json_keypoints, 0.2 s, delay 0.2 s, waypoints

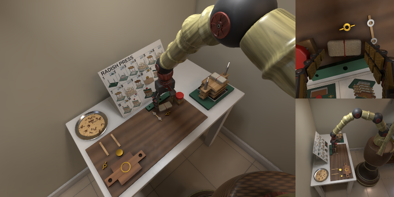R 605 296 55, 0 1 -100, -41 91 1, 91. Camera 47 335 801, 62 6 -78, -1 -100 -8
{"arm": {"points": [605.2, 295.3, 175.5, 627.9, 245.3, 55.1, 582.1, 346.9, 55.8]}}

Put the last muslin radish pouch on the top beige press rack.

{"arm": {"points": [604.1, 295.3, 152.9, 627.0, 245.3, 32.6, 581.2, 347.0, 33.3]}}
